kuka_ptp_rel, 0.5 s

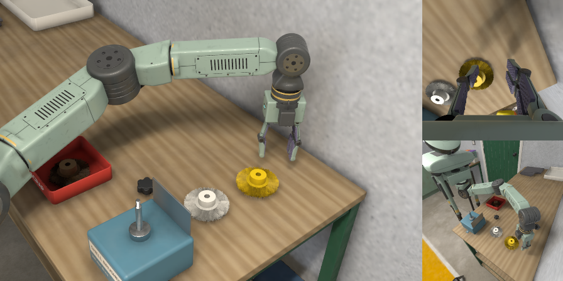R joints -31 105 92 58 76 96 -95, 874 13 908, 0 0 -100, 92 -39 0, 56. Torso joints 592. Base. Camera 312 -716 1610, 37 70 -60, 90 -44 4

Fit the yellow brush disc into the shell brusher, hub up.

PTP_REL {A1 -6.10, A2 2.12, A3 -0.71, A4 14.88, A5 -2.97, A6 -2.70, A7 -8.61}
